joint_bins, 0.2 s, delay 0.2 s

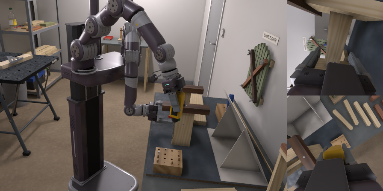R joints 0 39 1 91 6 26 -11, 603 -178 1138, 39 5 -92, 11 -99 0, 46. L joints -51 61 70 40 81 -89 -99, 451 60 957, 87 50 0, 0 1 -100, 93. Torso joints 852. Base. Camera 983 -997 1572, -51 76 -41, 81 58 6

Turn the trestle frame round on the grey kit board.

128 128 128 128 128 128 128 98 136 130 126 127 121 129 127 252 128 128 128 128
